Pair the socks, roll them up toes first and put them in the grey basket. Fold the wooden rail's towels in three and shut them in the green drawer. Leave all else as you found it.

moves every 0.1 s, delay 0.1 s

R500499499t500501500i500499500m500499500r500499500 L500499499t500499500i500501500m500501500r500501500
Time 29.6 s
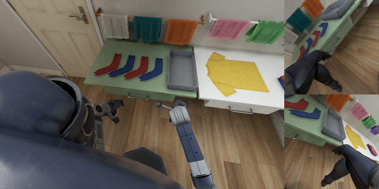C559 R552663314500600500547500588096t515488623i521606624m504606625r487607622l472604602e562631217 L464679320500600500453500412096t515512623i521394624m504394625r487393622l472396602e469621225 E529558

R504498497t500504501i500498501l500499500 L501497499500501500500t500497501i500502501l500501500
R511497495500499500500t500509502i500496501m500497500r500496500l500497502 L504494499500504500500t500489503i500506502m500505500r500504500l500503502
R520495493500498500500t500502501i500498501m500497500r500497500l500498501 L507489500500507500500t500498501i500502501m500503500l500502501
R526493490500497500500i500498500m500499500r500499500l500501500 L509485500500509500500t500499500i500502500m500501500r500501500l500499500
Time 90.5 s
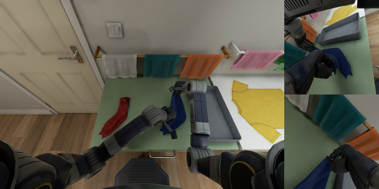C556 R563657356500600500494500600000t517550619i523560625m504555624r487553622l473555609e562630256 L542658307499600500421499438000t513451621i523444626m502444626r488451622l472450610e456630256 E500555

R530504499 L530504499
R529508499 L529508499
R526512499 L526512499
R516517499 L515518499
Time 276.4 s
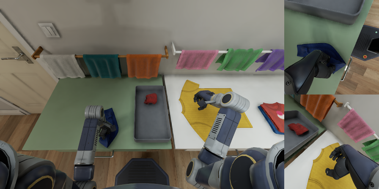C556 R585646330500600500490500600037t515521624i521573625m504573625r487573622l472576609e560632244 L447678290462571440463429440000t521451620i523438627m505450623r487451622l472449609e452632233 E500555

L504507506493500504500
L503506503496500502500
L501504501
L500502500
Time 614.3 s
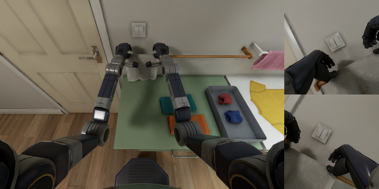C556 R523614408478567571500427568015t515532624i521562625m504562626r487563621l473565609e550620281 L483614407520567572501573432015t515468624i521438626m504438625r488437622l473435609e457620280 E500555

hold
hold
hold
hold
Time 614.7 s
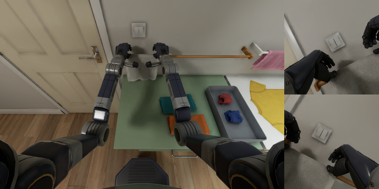C556 R523614408478567571500427568015t515531624i521562625m504562626r487563621l473565609e550620281 L483614407520567572501573432015t515468624i521438626m504438625r488437622l473435609e457620280 E500555

hold
Rt497478501 Lt496520502
Rt497479501
hold
R501511499 L499511500
R501511498 L499511499
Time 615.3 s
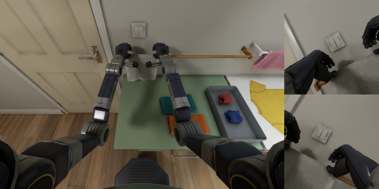C556 R523614408478567571500427568017t515530624i521562625m504562626r487563621l473565609e550620280 L483614407520567572501573432015t515468624i521438626m504438625r488437622l473435609e457620280 E500555

R501511497t497482502 L499510499497500501500
R500507499498500500500t498492501 L499510500
R500501497t501513500 L499503501t500499500
R500500493t502518499 L500498496500500500500t503485499
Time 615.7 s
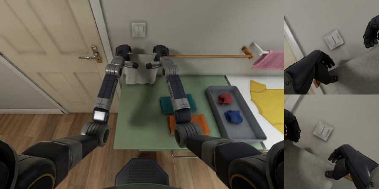C556 R523617406478569569499429570035t512512626i521562625m504562626r487563621l473565609e550621278 L482617406520569569500571429034t512487626i521438626m504438625r488437622l473435609e457620278 E500555

R500500492t502516499 L500497493t503483499
R499501494t502509499 Lt503485498
R500503497t501507499 L500499498t502488498
R500506500t501505499 L500501499t502490498
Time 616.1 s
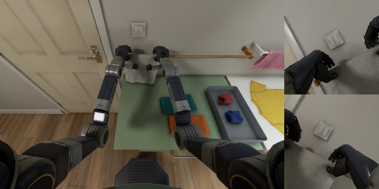C556 R523618404478569569499429570017t515530625i521562625m504562626r487563621l473565609e551622276 L482617405520569569500571429020t515473625i521438626m504438625r488437622l473435609e457621277 E500555

R500506501t500501499 Lt501491498
R500506500 L500500499t501491498
R500506500 L500499498t501492498
R500507499m500499499 L500498498
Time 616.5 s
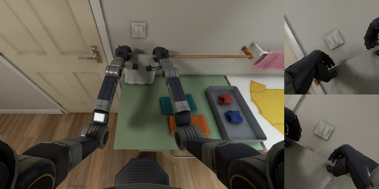C556 R523619404478568570499428570016t515531624i521562625m504563626r487563621l473565609e551622276 L482618404520569569500571429016t515469625i521438626m504438625r488437622l473435609e457621276 E500555

R500507497m500498499r500499500 L500498497
R500508495t500501500 L501498496
R500508494m500496499 L501497496t499501500
R500507493i500498499m500494498r500497500 L500496495t499504501
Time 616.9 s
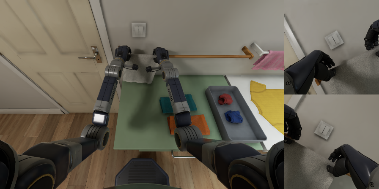C556 R523620403478568570499428569019t515532624i521564626m504566626r487565622l473565609e551623274 L482616402520569570500571429010t516463623i521438626m504438625r488437622l473435609e457622275 E500555

R500507493i500497499r500495499 L500497495t499505502
R500507494i500496499m501492498r501494499 L500497496t499504501
Ri500498499m501495498r501495499l500498500
R500508497t500504499i500497499l500495500 Lt500501500
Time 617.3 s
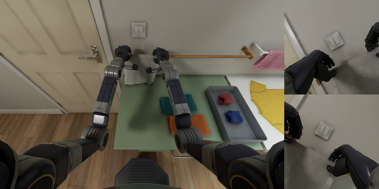C556 R523619401478568570499428569017t515532624i521563625m504566626r487566623l473565609e551623274 L482615401520569570500571429014t515467625i521438626m504438625r488437622l473435609e457622274 E500555

R500508498t500499500i500499500m500495499r500497499l500501500
Rr500496498l500502500
Ri500500501m499494499r500495498
Rm500493498
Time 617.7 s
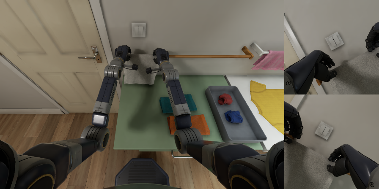C556 R523619401478568571499428569017t515532624i521562625m504566626r488565622l473564609e551623273 L482615401520569569500571429015t515468625i521438626m504438625r488437622l473435609e457622275 E500555

Rm500493498r500495499
Rm500492498
Ri499500500m500492498
Rm500491497
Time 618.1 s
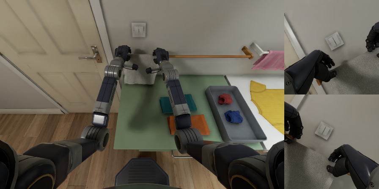C556 R523619401478567571499428569017t515531624i521562626m504565626r487564622l473565609e551623273 L482615401520569569500571429015t515468625i521438626m504438625r488437622l473435609e457622275 E500555

hold
Ri500501499m501491497r501495499
Rm501491497
Rm501490497
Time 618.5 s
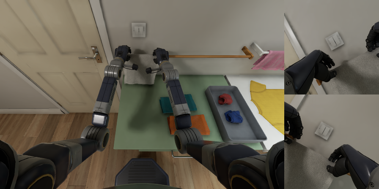C556 R523619401478567571499427569017t515531624i520562625m504564626r488563622l473565609e551623273 L482615401520569569500571429015t515468625i521438626m504438625r488437622l473435609e457622275 E500555

hold
hold
Rr500496498
Rm500491496
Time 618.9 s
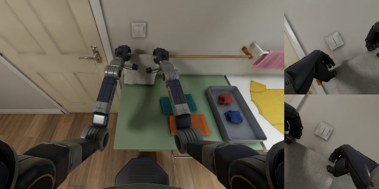C556 R523619401478567571499427569016t515531624i520563625m504563626r488562622l473565609e551623274 L482615401520569569500571429015t515468625i521438626m504438625r488437622l473435609e457622275 E500555

Rm500490496
hold
Rr500498500
hold
